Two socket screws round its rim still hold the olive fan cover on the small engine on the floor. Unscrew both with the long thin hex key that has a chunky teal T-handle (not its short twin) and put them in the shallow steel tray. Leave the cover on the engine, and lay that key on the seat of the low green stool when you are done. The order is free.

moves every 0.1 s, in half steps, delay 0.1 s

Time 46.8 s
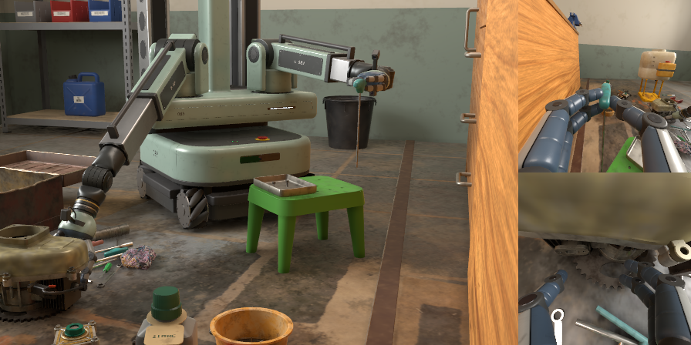C512 R383637595476577440404489525076t500437646i512534647m488526647e404578653 L566533658462500408408500538005t500513645i512490645m488492646e573529733

Ri500494500m500494500
R499498498i500494500m500494500
Ri500494500m500494500
Ri500494500m500494500
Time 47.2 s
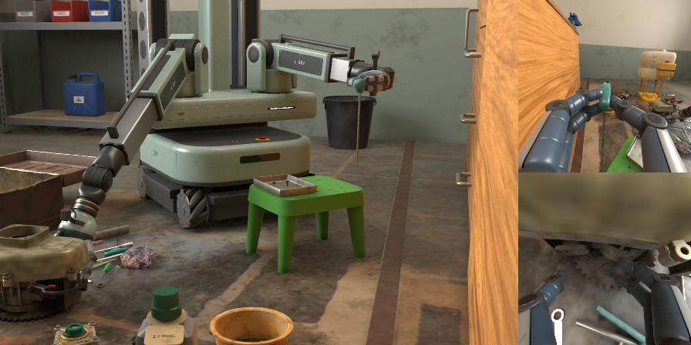C512 R383637595476577440404489525069t500437646i512527647m488519647e404578653 L566533658462500408408500538005t500513645i512490645m488492646e573529733

R500498500i500494500m500494500
Ri500494500m500494500
Ri500494500m500494500
Ri500494500m500494500
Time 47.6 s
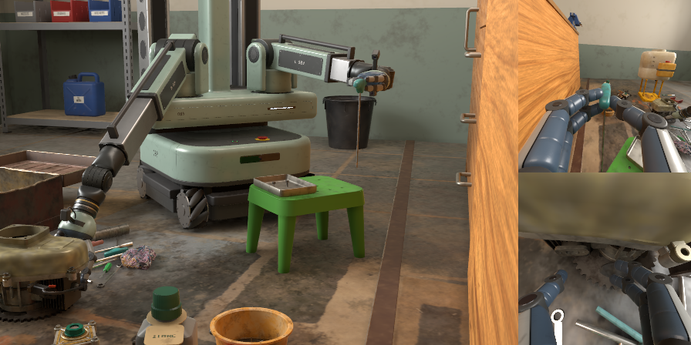C512 R383637595476577440404489525062t500437646i512520647m488512647e404578653 L566533658462500408408500538005t500513645i512490645m488492646e573529733

Ri500494500m500494500
Ri500494500m500494500
Ri500493499m500496499
Ri500493499
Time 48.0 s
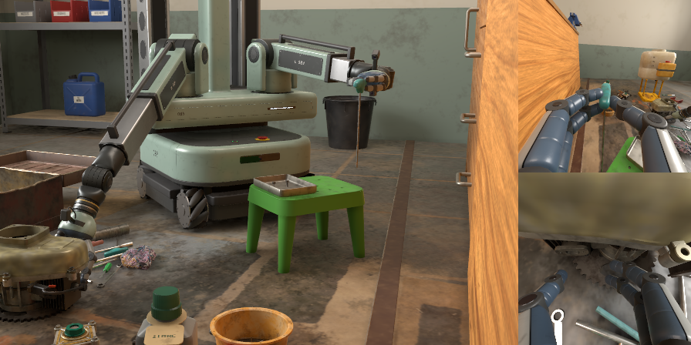C512 R383637595476577440404489525055t500437646i512513647m488506647e404578653 L566533658462500408408500538005t500513645i512490645m488492646e573529733

Ri500494500
Ri500495500
Rt500513500i500498499m500497499
Rt500525500i500492496m500490496
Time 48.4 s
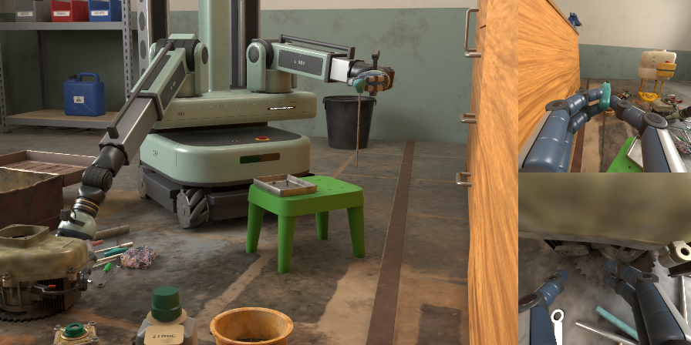C512 R383637595476577440404489525051t500437646i512507647m488504646e404578653 L566533658462500408408500538005t500513645i512490645m488492646e573529733

Rt500512499i500498500m500501500
Rt500506499i500500501m500503501
Rt500504500
hold
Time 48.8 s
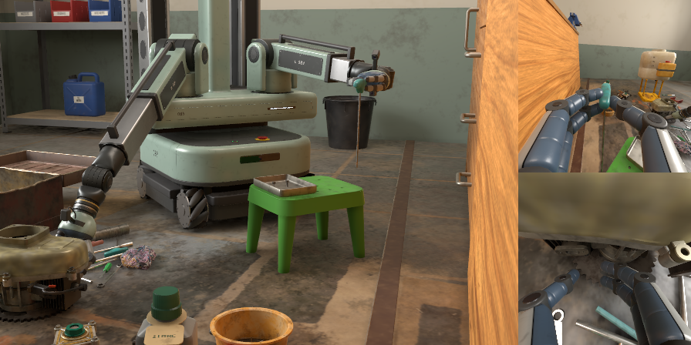C512 R383637595476577440404489525031t500455645i512503646m488502646e404578653 L566533658462500408408500538005t500513645i512490645m488492646e573529733

Rt500505500
Rt500505500
Rt500505500
Rt500505500
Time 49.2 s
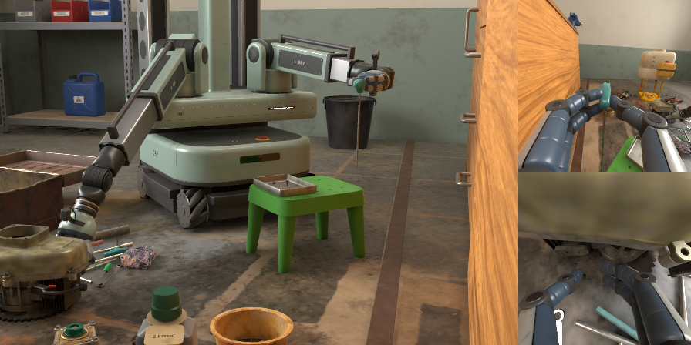C512 R383637595476577440404489525025t500461646i512504646m488503646e404578653 L566533658462500408408500538005t500513645i512490645m488492646e573529733

Rt500505500
Rt500505500
Rt500505500
Rt500505500
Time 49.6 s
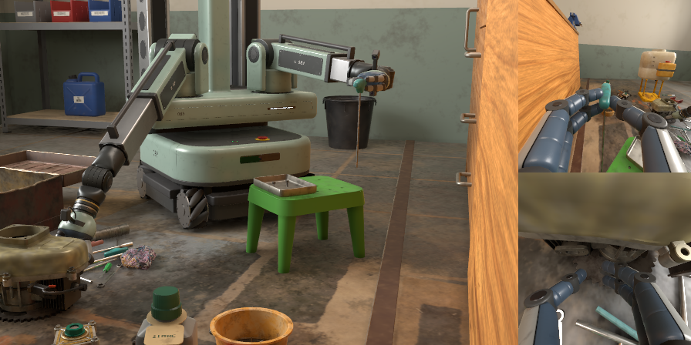C512 R383637595476577440404489525019t500467646i512504646m488503646e404578653 L566533658462500408408500538005t500513645i512490645m488492646e573529733

Rt500505500
Rt500506500
Rt500506500
Rt500506500
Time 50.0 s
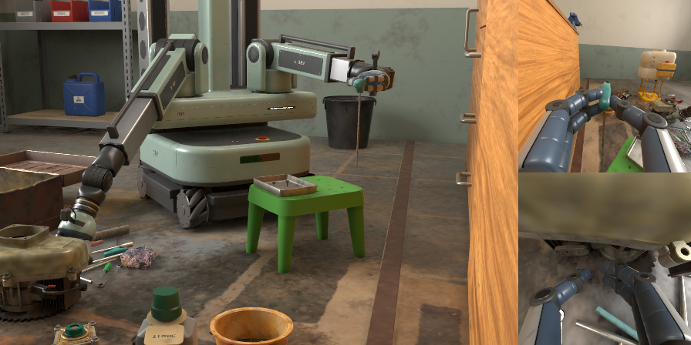C512 R383637595476577440404489525013t500473646i512504646m488503646e404578653 L566533658462500408408500538005t500513645i512490645m488492646e573529733

Rt500506500
Rt500506500
Rt500506500
Rt500506500
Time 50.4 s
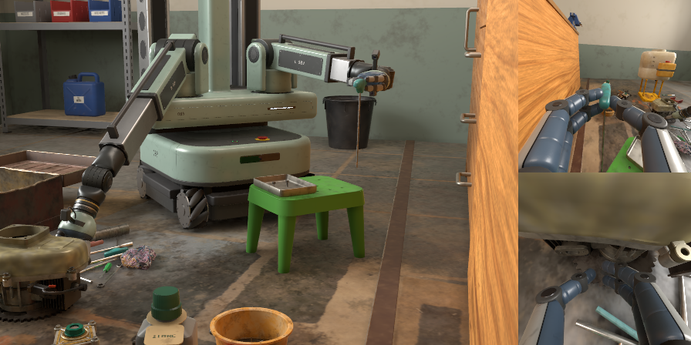C512 R383637595476577440404489525006t500481646i512504646m488503646e404578653 L566533658462500408408500538005t500513645i512490645m488492646e573529733

Rt500506500
R499500498t500506500
R498504494t500506500
R496508489t500506500
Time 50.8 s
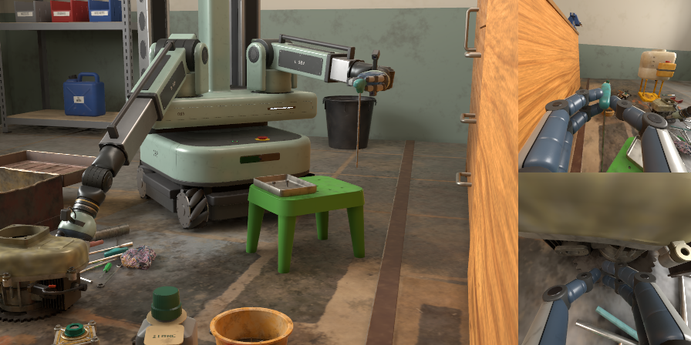C512 R383637595476577440404489525000t500488646i512504646m488503646e404579653 L566533658462500408408500538005t500513645i512490645m488492646e573529733

R494514483t500506500
R492516479t500508496i500494498m500495498
R490520480t500518490i500486493m500486493
R492522484t500519488i500484492m500484492
